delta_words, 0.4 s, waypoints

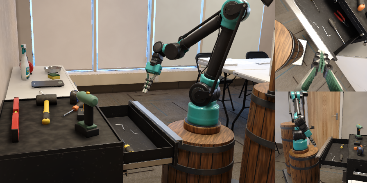R 58 428 1692, -32 88 -35, -88 -14 46, 0. Camera 604, 1 25 97, 100 -3 0

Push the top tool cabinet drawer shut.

R right 15 down 73 away 17 tipright 1
